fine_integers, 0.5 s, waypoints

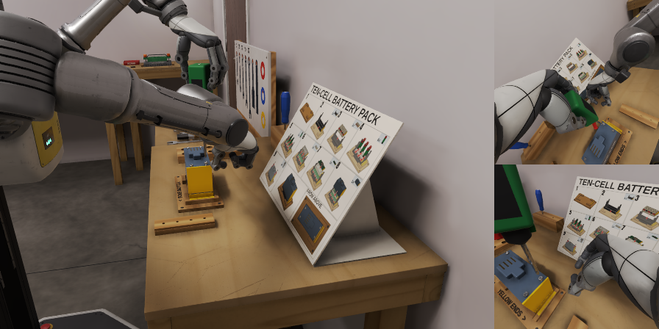R 545 -201 116, -13 49 -86, 97 26 0, 5, tips 17 35 122, 18 66 124, 7 46 80, -11 43 71. L 498 -141 298, -2 -2 -100, -87 50 1, 36, tips 14 -24 134, 24 -76 135, 7 -76 135, -12 -70 131. Base. Camera 419 -1038 448, 18 91 -36, 98 -21 -2
54477,-20065,11643,-16391,-21308,-4391,475,1720,3547,12206,1840,6637,12367,663,4646,8012,-1065,4347,7112,49788,-14119,29840,15608,-27022,96,3603,1422,-2401,13396,2411,-7610,13540,678,-7637,13508,-1176,-7020,13117,0,0,0

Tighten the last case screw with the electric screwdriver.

54512,-20058,11622,-16390,-21305,-4391,498,1695,3508,12202,1845,6624,12353,655,4669,8048,-1066,4347,7122,49711,-14663,28841,15607,-27017,92,2107,1622,-5702,12296,2254,-5538,12941,618,-6504,13176,-1104,-6668,13010,-18,2,2
